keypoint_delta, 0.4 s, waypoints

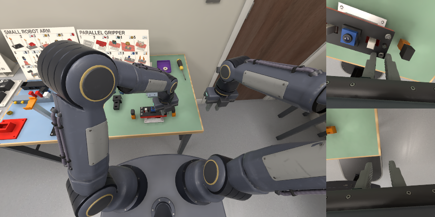R 221 498 313, 0 100 0, 100 0 7, 32. L 10 591 343, 0 100 0, 95 0 31, 16. Base. Head -4 58. Camera 670, 0 85 53, 100 0 0

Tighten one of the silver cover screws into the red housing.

R500500500500500500500500500 L503499502482501524521501480
